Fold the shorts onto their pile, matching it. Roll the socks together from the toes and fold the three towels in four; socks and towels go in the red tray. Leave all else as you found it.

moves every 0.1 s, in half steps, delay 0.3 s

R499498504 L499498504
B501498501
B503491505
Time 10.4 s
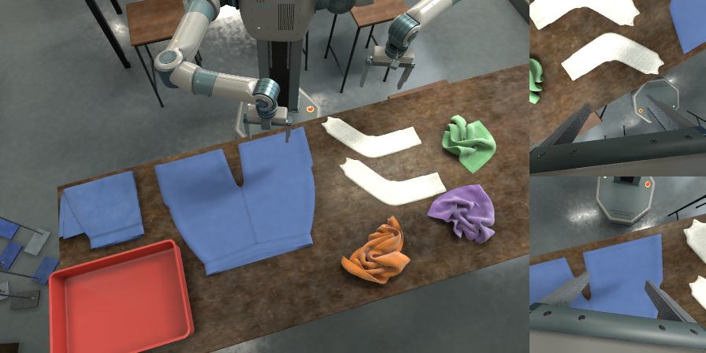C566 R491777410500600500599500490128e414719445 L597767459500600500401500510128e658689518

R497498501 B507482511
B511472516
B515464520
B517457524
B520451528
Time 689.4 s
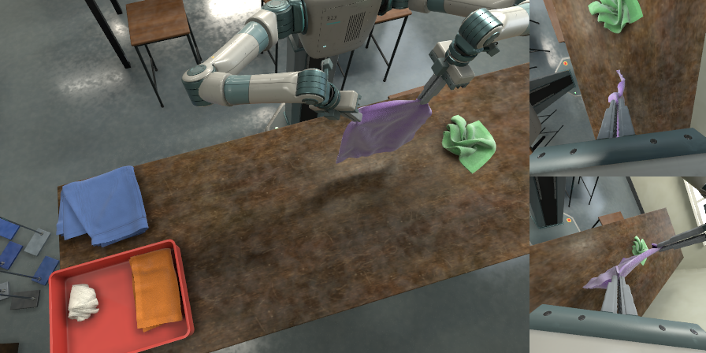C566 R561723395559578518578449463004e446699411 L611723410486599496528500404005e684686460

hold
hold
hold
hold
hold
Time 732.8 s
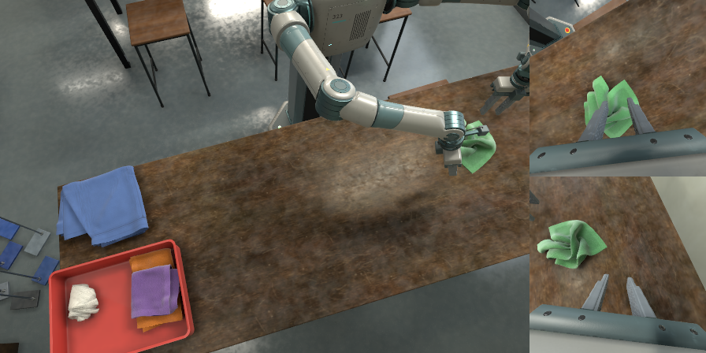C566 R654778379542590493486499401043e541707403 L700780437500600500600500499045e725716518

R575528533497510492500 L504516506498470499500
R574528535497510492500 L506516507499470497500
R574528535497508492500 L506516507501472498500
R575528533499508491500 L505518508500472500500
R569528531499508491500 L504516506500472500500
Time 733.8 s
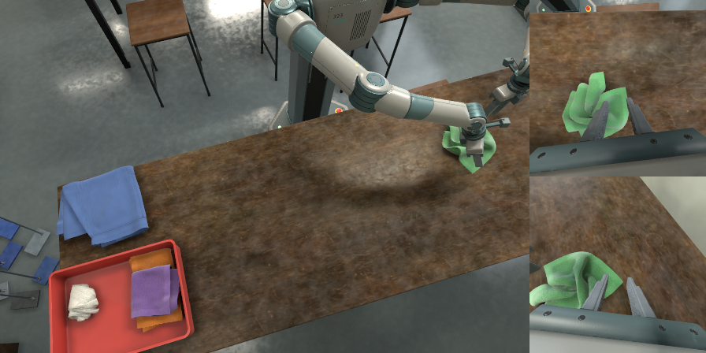C566 R687791393551585486473500404043e569718416 L704789439500600500591500541042e726719521

L497498501
hold
hold
R495496502 L496496500
hold
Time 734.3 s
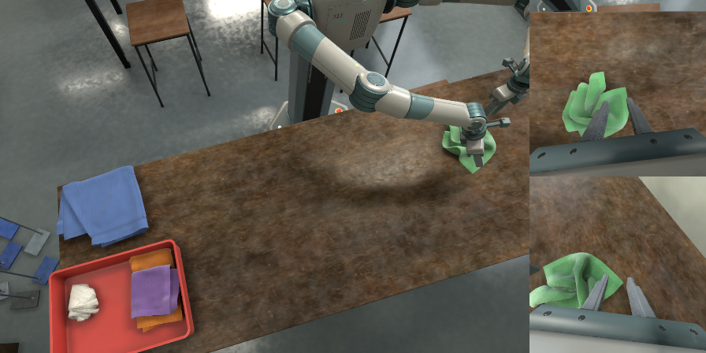C566 R687791393551585486473500404043e569718417 L704789439500600500591500541042e726719521

hold
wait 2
R504510506 L497516503
R510524508 L494534504500502500497
R513534509 L493548506
R514534508 L496548505
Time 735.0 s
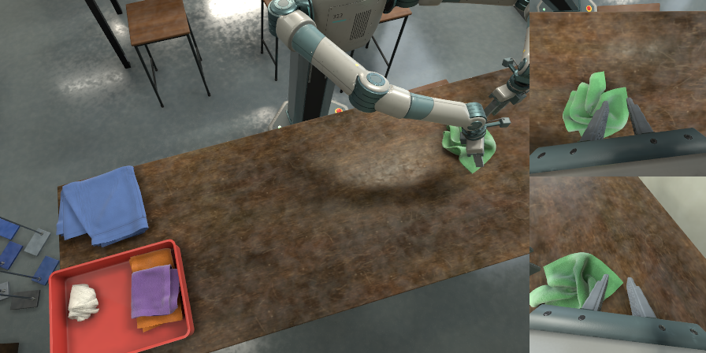C566 R687791393551585486473500404043e569718417 L703789439500600500591500541042e726719521

R515534506 L494548504498502499500
R514534508 L494546504
R509528505 L494540504
R502524505 L497530503
R499520504 L497526501
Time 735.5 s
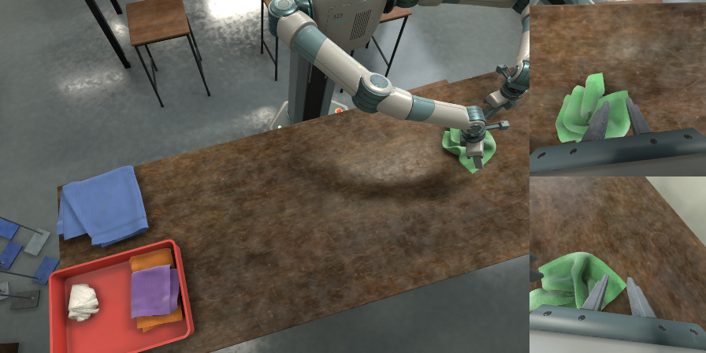C566 R690798394551585486473500404043e573723420 L703798439500600500592500540039e726722521

R495520502 L497524501
R495522502 L497524501
R495520502 L497522501
R497512501 L497514501
R497504501 L497506501500500500497
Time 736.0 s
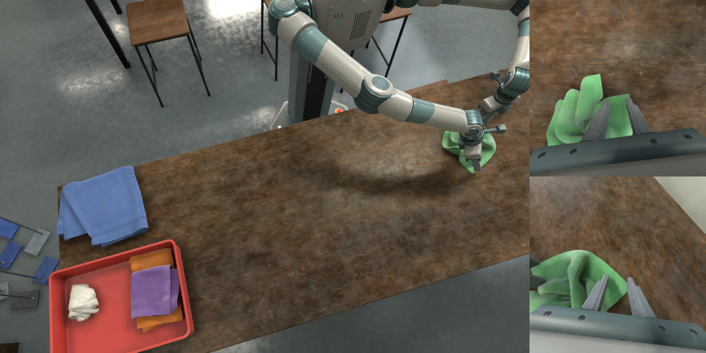C566 R692804394551585486473500404043e576728422 L702807440500600500592500539039e726725520

L499504502500500500496
hold
L499504502501500498503
hold
hold
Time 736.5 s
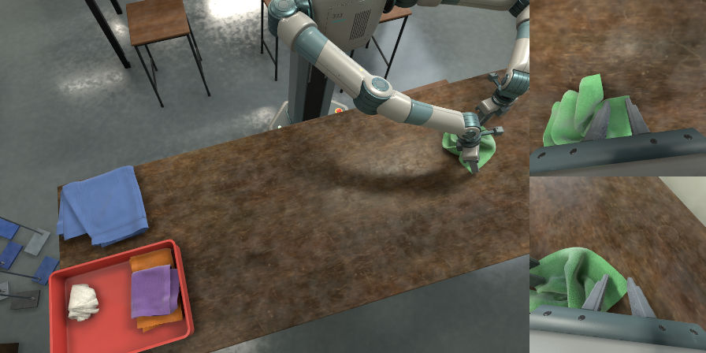C566 R692807394551585486473500404043e576730422 L702809440500600499592500539035e726726520

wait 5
R496500500
R496502500
hold
hold
R497502501500502500492 L499504502502500501494
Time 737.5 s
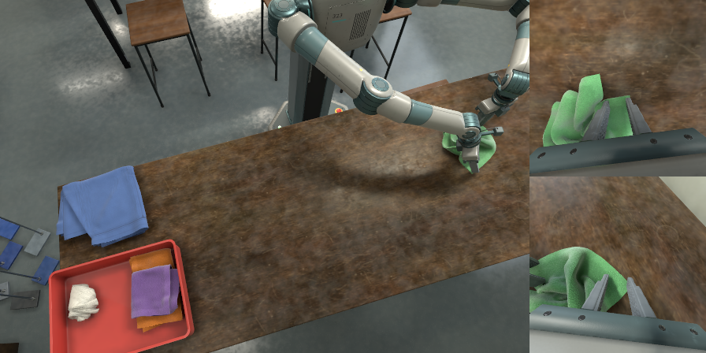C566 R692808394551585486473500404043e576730422 L702809440500600499592500539038e726726520

R497504501500502500490 L499504502502500501490
R497504501500500500493 L499504502500500500494
L499502502
L499502502501500498497
hold
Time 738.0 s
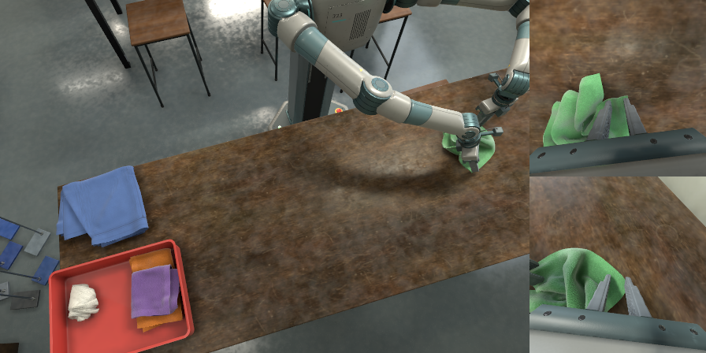C566 R692808394551585486472500404028e576731422 L702809440500600500592501539026e726726520

hold
hold
R497502501500500500493 L499502502500500500496
hold
L499502502500500500497
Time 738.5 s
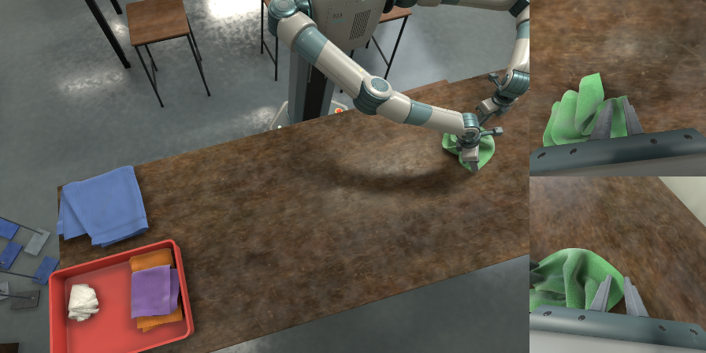C566 R692808394551585486473500404028e576731422 L702809440500600500592500539023e726726520

Le499492491
R497502503499500502493 L499502502501500498496
hold
hold
R497502503500500500500
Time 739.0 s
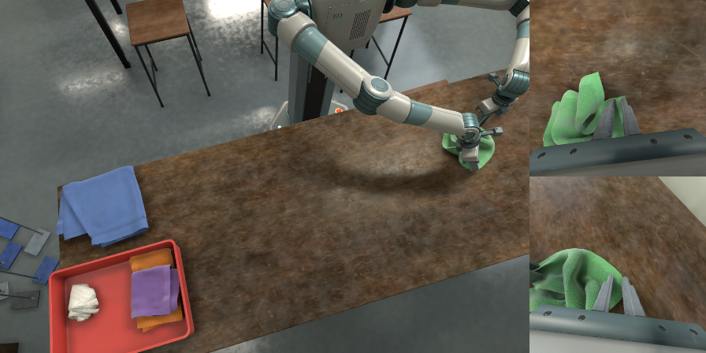C566 R692808394551585486473500404021e576731422 L702809440500600499592501539017e726725520

R497500503500500500494 L499502502502500501495
L499500502
hold
hold
R497500503500500500495 L497500501501500498495
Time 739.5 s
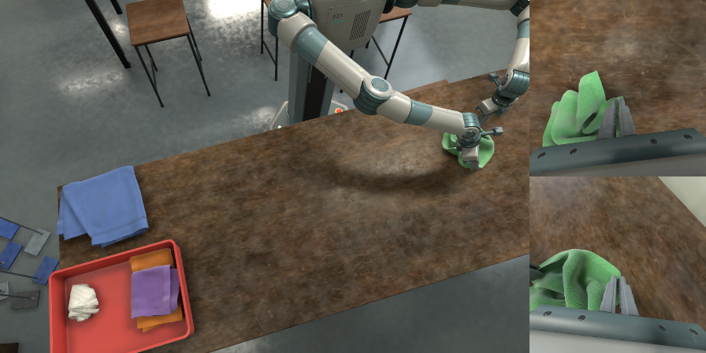C566 R692808394551585486473500404007e576731422 L702809440500600500592500539007e726725520

hold
hold
hold
hold
hold
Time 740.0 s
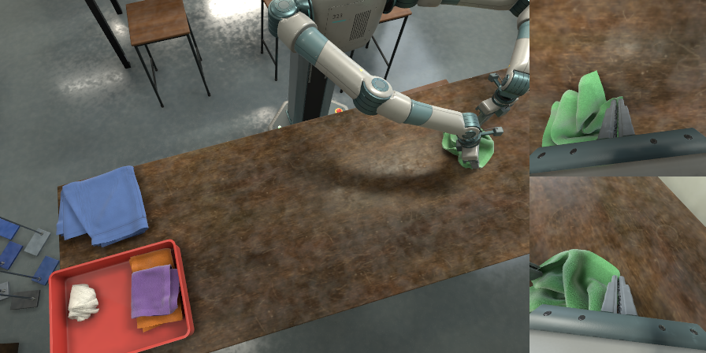C566 R692808394551585486473500404004e576730422 L702809440500600500592500539004e726725520

R493488502 L497488501
R489478502 L496476500500502500500
R485468501 L494466500500504500500
R484464502 L493462502500506500500
R484464502 L493462502
R485464501 L496462500500504500500
R485466501 L494464498500504500500
